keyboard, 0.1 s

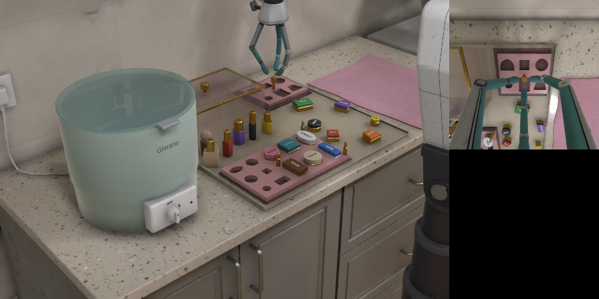R 111 797 1771, 1 100 -1, 99 -1 16, 27, tips 0 -20 200, 17 10 200, -17 10 200. Base. Camera 879, -2 51 86, 100 4 0

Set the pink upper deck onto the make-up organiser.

-
